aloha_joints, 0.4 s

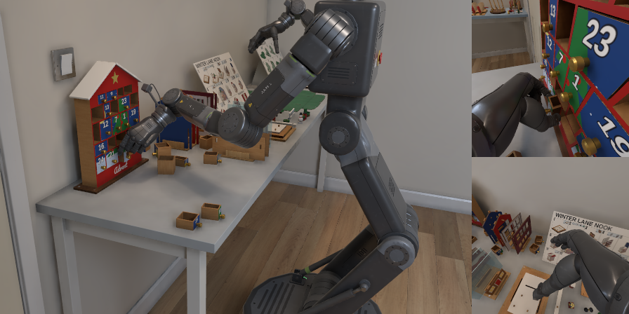R joints 3 61 34 99 90 -89 11, 383 -461 337, 0 50 -86, 100 0 0, 96, tips 15 -12 123, 21 106 124, 4 106 125, -13 107 122, -28 104 102. L joints 36 11 -37 70 -21 -86 132, 613 235 88, 61 0 -80, -1 -100 -1, 20, tips 15 -22 124, 15 -71 126, 6 -45 64, -10 -43 57, -22 -42 51. Torso joints 376. Base. Camera -179 1388 587, 32 -88 -35, -94 -35 3
[0.631, 0.194, -0.650, 1.230, -0.373, -1.501, 2.298, 0.21, 0.015, -0.022, 0.124, 0.015, -0.071, 0.126, 0.006, -0.045, 0.064, -0.010, -0.043, 0.057, -0.022, -0.042, 0.051, 0.051, 1.060, 0.586, 1.736, 1.566, -1.557, 0.191, 1.00, 0.015, -0.012, 0.123, 0.021, 0.106, 0.124, 0.004, 0.106, 0.125, -0.013, 0.107, 0.122, -0.028, 0.104, 0.102, 0.376, 0.000, 0.000, 0.000]

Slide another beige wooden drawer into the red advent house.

[0.538, 0.211, -0.696, 1.365, -0.398, -1.579, 2.346, 0.29, 0.015, -0.017, 0.124, 0.015, -0.076, 0.126, 0.006, -0.044, 0.073, -0.010, -0.042, 0.064, -0.022, -0.040, 0.056, 0.053, 1.062, 0.586, 1.734, 1.567, -1.557, 0.191, 1.00, 0.015, -0.012, 0.123, 0.021, 0.106, 0.124, 0.004, 0.106, 0.125, -0.013, 0.107, 0.122, -0.028, 0.104, 0.102, 0.375, 0.000, 0.000, 0.000]
